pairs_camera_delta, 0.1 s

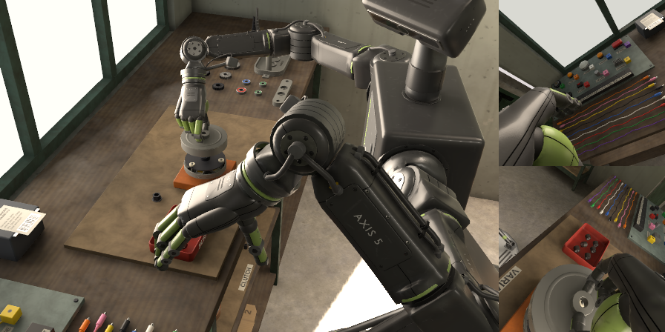R -119 -74 1499, 13 81 58, -16 59 -79, 14, tips 17 27 106, 17 66 108, 7 45 62, -10 43 56, -22 42 51. L -44 110 726, -1 80 59, 99 8 -9, 96, tips 15 12 123, 21 -106 124, 4 -106 125, -13 -107 122, -28 -104 102. Base. Camera 976, 1 -81 -59

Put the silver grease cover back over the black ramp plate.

R: position x=+1 y=+3 z=+2 grip=-14 thumb thumb_x=+0 thumb_y=+10 thumb_z=-4 index index_x=+2 index_y=-10 index_z=-5 middle middle_x=+0 middle_y=+0 middle_z=+0 ring ring_x=+0 ring_y=+0 ring_z=+0 little little_x=+1 little_y=-1 little_z=+1 | L: position x=+0 y=+0 z=+0 | base forward=+0 left=+0 turn_left=+0.0
